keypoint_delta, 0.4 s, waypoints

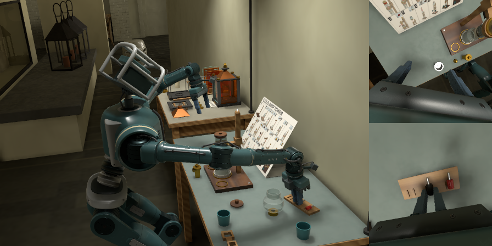R 403 868 1354, 14 99 7, 45 0 -89, 17. L 56 629 1884, 22 97 -12, -48 0 -88, 92. Base. Camera 897, -2 35 94, 100 7 0

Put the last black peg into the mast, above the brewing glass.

R500504500507500484492500514 L500500500 B500500500
